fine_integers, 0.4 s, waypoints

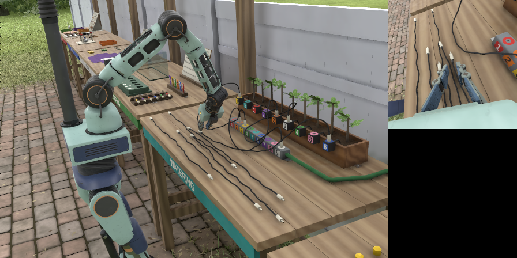R 500 158 918, 5 70 -71, 100 -7 0, 25. Base. Camera -161 -1485 1595, 32 87 -36, 92 -38 -9
50002,15802,91823,-18257,-17098,-7541,2455,0,0,0

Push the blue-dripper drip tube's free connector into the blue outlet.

50180,16651,91613,-18269,-17108,-7526,1751,3,-1,-1
